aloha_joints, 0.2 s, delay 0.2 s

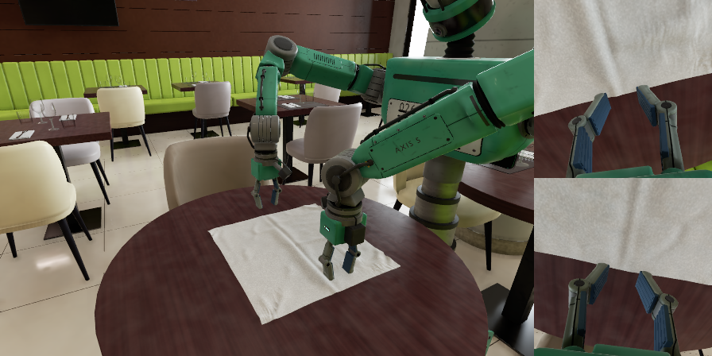R joints 111 22 50 97 -71 -58 -29, 517 -165 803, 0 0 -100, 100 2 0, 36. L joints 113 20 45 98 -68 -53 -29, 507 163 796, -1 0 -100, -100 1 1, 35. Torso joints 238. Base. Camera 857 576 1219, -39 -84 -38, -91 42 -1
[1.979, 0.355, 0.787, 1.717, -1.195, -0.927, -0.505, 0.30, 1.937, 0.392, 0.866, 1.687, -1.247, -1.005, -0.508, 0.31, 0.238, 0.000, 0.000, 0.000]

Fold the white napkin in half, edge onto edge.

[1.927, 0.323, 0.754, 1.676, -1.221, -0.876, -0.475, 0.30, 1.875, 0.373, 0.840, 1.665, -1.296, -0.950, -0.486, 0.31, 0.239, 0.000, 0.000, 0.000]
